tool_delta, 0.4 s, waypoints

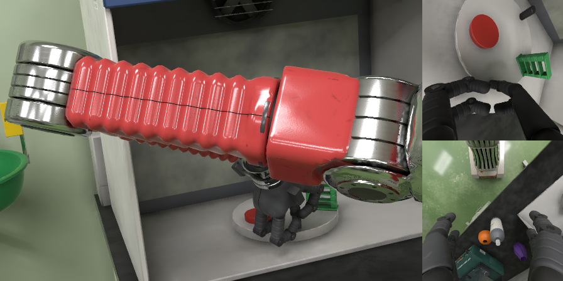R 504 208 865, 0 100 0, -87 0 49, 126, tips 18 -74 147, 18 74 147, -18 74 147, -18 -74 147. L 104 452 1003, 28 81 51, 68 -54 49, 0, tips 1 0 147, 18 -11 108, -18 -11 109, -18 11 109. Camera 485, -3 27 96, 100 10 0

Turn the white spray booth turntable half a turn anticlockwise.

R500500500 L488516511499491503500t499496498i500500500m500500500r500500500
